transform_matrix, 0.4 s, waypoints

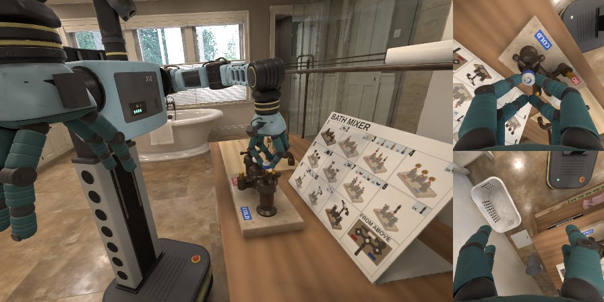R 345 -429 304, 0 0 -100, 0 100 0, 112, tips 19 -66 131, 19 66 131, -19 66 131, -19 -66 131. L 536 -60 188, 4 10 -99, -93 36 0, 16, tips 18 16 131, 19 -17 131, -19 -7 128, -19 7 128. Base. Camera 586 -578 416, -30 89 -36, 95 29 -7
right matrix: -1.000 -0.001 -0.002 0.345 -0.001 1.000 0.002 -0.429 0.002 0.002 -1.000 0.304; gripper: 0.112; thumb: 0.019 -0.066 0.131; index: 0.019 0.066 0.131; middle: -0.019 0.066 0.131; ring: -0.019 -0.066 0.131
left matrix: -0.354 -0.934 0.041 0.536 -0.929 0.356 0.096 -0.060 -0.104 -0.004 -0.995 0.188; gripper: 0.016; thumb: 0.018 0.016 0.131; index: 0.019 -0.017 0.131; middle: -0.019 -0.007 0.128; ring: -0.019 0.007 0.128
base: 0.000 0.000 0.000

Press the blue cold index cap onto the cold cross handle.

right matrix: -1.000 -0.001 -0.002 0.344 -0.001 1.000 0.001 -0.429 0.002 0.001 -1.000 0.304
left matrix: -0.354 -0.934 0.040 0.536 -0.929 0.356 0.096 -0.059 -0.104 -0.003 -0.995 0.173; gripper: 0.002; thumb: 0.018 0.008 0.128; index: 0.019 -0.005 0.126; middle: -0.019 -0.005 0.127; ring: -0.019 0.005 0.127
